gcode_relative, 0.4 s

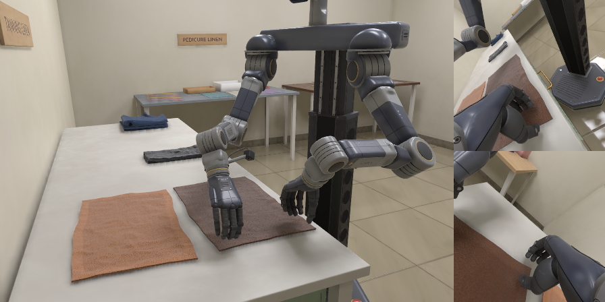R 594 104 848, 5 -2 -100, 42 91 0, 36, tips 15 22 124, 21 73 125, 4 72 125, -12 73 121, -28 74 109. L 398 200 848, 0 0 -100, 42 91 0, 36, tips 15 -21 124, 21 -72 126, 4 -73 125, -12 -73 122, -27 -75 109. Base. Camera 1175 675 1301, -68 -67 -28, -70 72 -3

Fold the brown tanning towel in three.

T1 G91 G1 X-1.4 Y-1.0 Z-17.8 A0.0 B0.0 C0.0 S35.9
T2 G91 G1 X-0.7 Y-2.1 Z-18.0 A0.5 B0.0 C0.0 S36.0
